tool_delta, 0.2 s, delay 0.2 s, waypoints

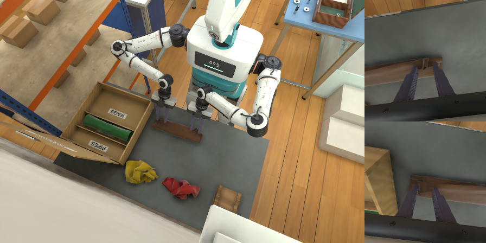R -142 1140 523, -16 91 -39, 93 0 -38, 35. L 54 1138 457, -16 91 -39, 93 0 -38, 36. Base. Camera 1983, -2 91 41, 100 2 0

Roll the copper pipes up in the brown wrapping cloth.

R500499485500501500500 L500501485500500500500 B500500500
